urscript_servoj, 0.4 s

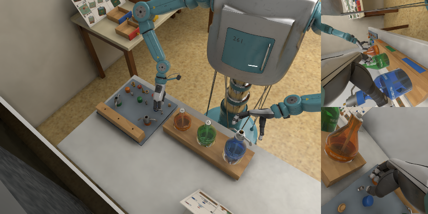R joints 53 69 -108 109 -12 -37 100, 366 -329 836, 6 1 -100, 99 11 6, 26, tips 15 26 124, 24 67 125, 7 67 125. L joints 50 60 -106 120 -52 -21 35, 353 133 914, 80 -16 -57, 20 98 0, 96, tips 15 20 119, 21 -113 120, 4 -114 121. Torso joints 421. Base. Camera 970 132 1896, -46 -35 -82, -50 86 -9
servoj([0.9287, 1.1974, -1.8769, 1.9052, -0.2008, -0.6414, 1.7487]) # right
rq_move(187) # right
set_thumb([0.015, 0.026, 0.124]) # right
set_index([0.024, 0.067, 0.125]) # right
set_middle([0.007, 0.067, 0.125]) # right
servoj([0.8648, 1.0439, -1.8467, 2.0962, -0.9070, -0.3750, 0.6029]) # left
rq_move(0) # left
set_thumb([0.015, 0.020, 0.119]) # left
set_index([0.021, -0.113, 0.120]) # left
set_middle([0.004, -0.114, 0.121]) # left
set_torso([0.421])
set_base([0.000, 0.000, 0.0000])

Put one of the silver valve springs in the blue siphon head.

servoj([0.9179, 1.1870, -1.8724, 1.8909, -0.2104, -0.6414, 1.7579]) # right
set_thumb([0.016, 0.026, 0.124]) # right
set_middle([0.006, 0.067, 0.125]) # right
set_thumb([0.016, 0.020, 0.120]) # left
set_index([0.022, -0.113, 0.120]) # left
set_middle([0.004, -0.113, 0.121]) # left
set_base([0.000, 0.000, -0.0001])
